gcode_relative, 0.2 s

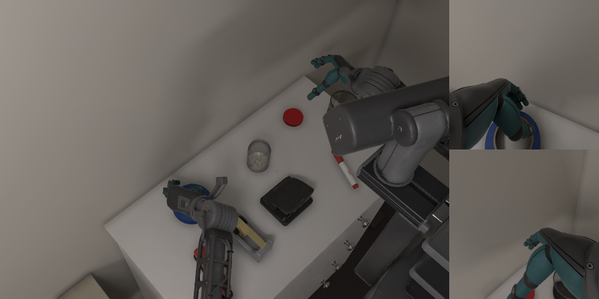R 550 -396 222, 55 39 -74, 58 -81 0, 96, tips 15 -12 123, 23 106 124, 6 106 125, -10 40 66. L 597 24 61, 41 -49 -77, -77 -64 0, 41, tips 16 -19 124, 24 -75 126, 6 -74 125, -10 -40 66. Camera 79 364 1240, 39 -36 -85, -67 -74 1

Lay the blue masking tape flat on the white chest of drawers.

T2 G91 G1 X-1.3 Y21.5 Z-0.3 A0.0 B0.0 C0.0 S43.4
